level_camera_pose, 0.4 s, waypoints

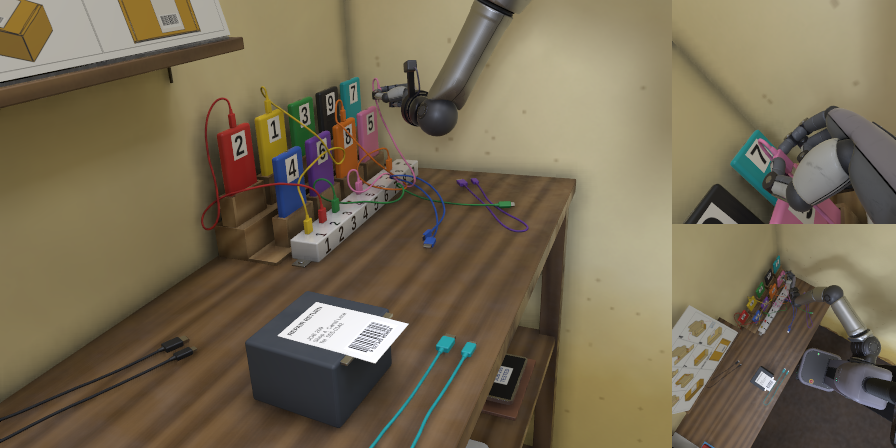R 63 228 1238, -84 -3 54, 54 0 84, 1, tips 14 29 90, 15 48 92, 6 38 52, -9 36 47. Base. Camera 419, -3 38 93, 100 8 0
R516557560416497554554500584001t500500500i500500500m500500500r500500500 B500500500

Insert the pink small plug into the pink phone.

R509559563416497554554500584000t501512494i503487492
